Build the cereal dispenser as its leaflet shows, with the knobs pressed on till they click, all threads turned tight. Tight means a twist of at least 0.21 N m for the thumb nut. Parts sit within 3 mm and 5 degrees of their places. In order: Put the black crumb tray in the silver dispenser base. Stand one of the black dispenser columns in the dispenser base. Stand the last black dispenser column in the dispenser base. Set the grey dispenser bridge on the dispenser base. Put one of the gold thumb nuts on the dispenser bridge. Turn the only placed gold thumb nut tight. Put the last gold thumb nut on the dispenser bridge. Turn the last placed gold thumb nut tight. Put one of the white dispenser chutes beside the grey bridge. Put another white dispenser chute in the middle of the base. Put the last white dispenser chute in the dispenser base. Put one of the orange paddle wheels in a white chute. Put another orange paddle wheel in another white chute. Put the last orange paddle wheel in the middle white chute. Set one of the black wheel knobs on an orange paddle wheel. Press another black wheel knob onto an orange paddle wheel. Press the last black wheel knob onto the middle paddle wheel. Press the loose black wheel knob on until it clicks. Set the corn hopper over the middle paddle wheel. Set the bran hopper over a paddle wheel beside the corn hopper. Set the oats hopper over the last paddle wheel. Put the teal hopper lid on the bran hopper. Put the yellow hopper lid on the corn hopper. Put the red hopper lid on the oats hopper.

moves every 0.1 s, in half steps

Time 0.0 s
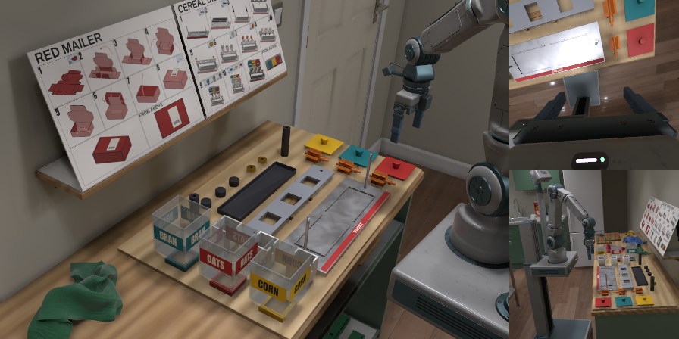C533 R609680575500600500567500574110e631569507

hold
B505500505
B518500518
B534501534
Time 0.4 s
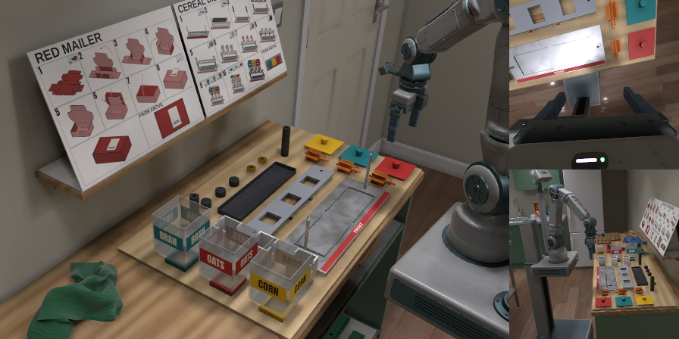C533 R604680576500600500565500576110e628569508

R493502503 B544502544
B542502542
B530501528
hold
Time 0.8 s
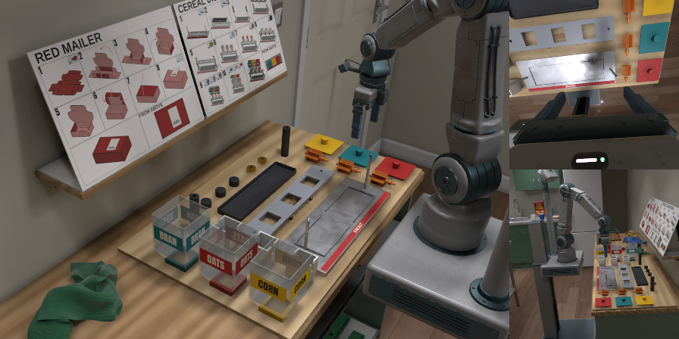C533 R582680581501600500557500582110e613569516

R506498500
hold
hold
hold
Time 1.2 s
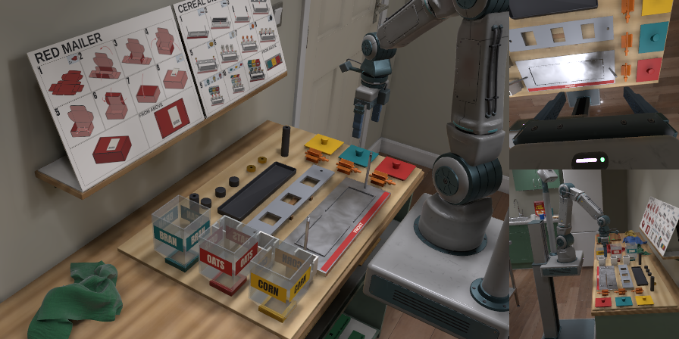C533 R583680581500600500557500582110e613569516

hold
hold
R486482483
R471462464
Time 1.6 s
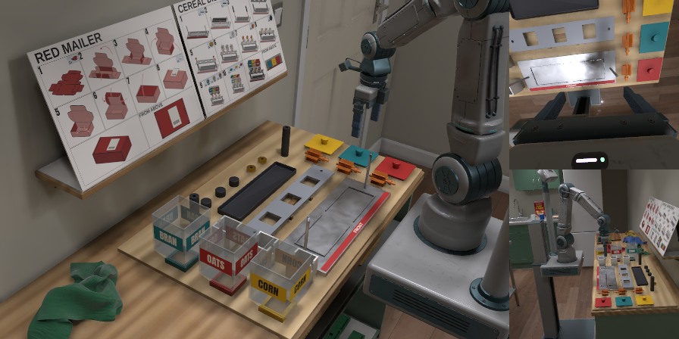C533 R581678579500600500557500582110e613569515

R455442445500498500500
R447436436
R444432433500498500500
R446430431500498500500
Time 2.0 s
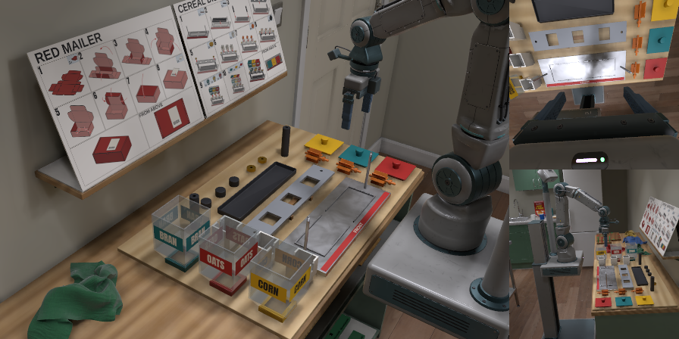C533 R571665566500600500556499583110e618568504

R446430431500496500500
R447434436
R454444444
R464456456
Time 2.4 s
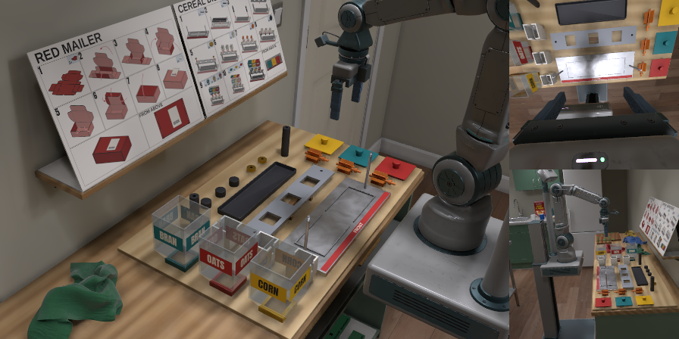C533 R561652554500600501555499584110e622568497

R479474476
hold
R500500500
hold
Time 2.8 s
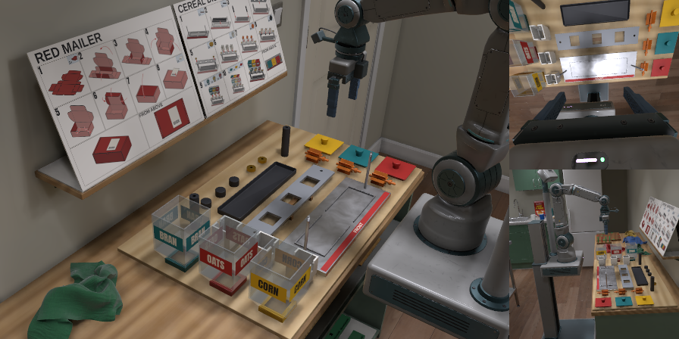C533 R559650552500600500555500584110e622568496

hold
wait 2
R500500503
hold
hold
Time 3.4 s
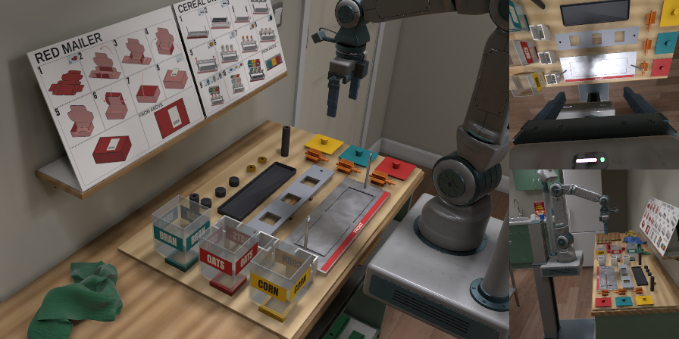C533 R559650552500600500555500584110e622568496

hold
hold
R500508500e500508497
R500524500e500524497
R500540500e501540498
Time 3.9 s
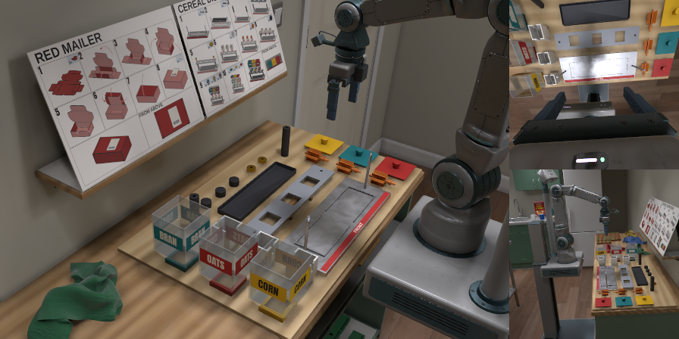C533 R559654552500600500555500584110e622569495

R500552500e502546501
R500558500e499546502
R500552500e500544500
R500546500e500544500
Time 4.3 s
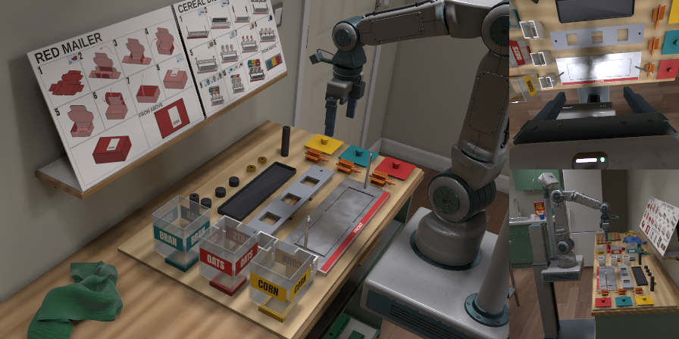C533 R559664552500600500555500584110e622579496

R500540500e501544498
R500542500e501544498
R500540500e501544498
R500534500e503544497
